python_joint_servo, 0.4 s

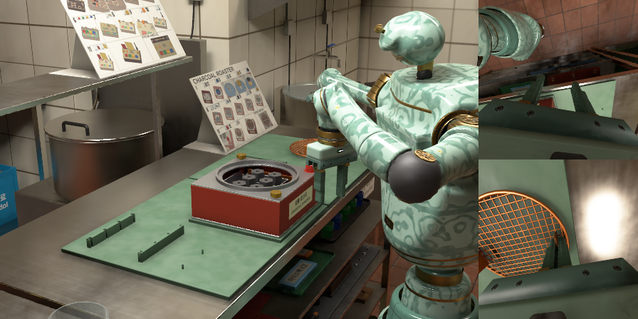R joints 135 132 -102 90 115 -131 44, 123 -703 894, -1 0 -100, -61 -79 1, 4. L joints 103 50 -73 129 151 -131 -114, 377 192 1040, 0 1 -100, 89 46 1, 52. Torso joints 276. Base. Camera 761 1456 1567, -13 -94 -32, -99 14 -1
right.servo_j([2.348, 2.301, -1.779, 1.578, 2.003, -2.295, 0.761])
right.gripper.move(0.004)
left.servo_j([1.795, 0.869, -1.275, 2.253, 2.633, -2.284, -1.987])
left.gripper.move(0.052)
torso.move(0.276)
base.move(0.000, 0.000, 0.000)

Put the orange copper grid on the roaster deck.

right.servo_j([2.058, 2.246, -1.555, 1.766, 2.317, -2.373, 1.043])
right.gripper.move(0.000)
left.servo_j([1.793, 0.870, -1.275, 2.253, 2.632, -2.284, -1.989])
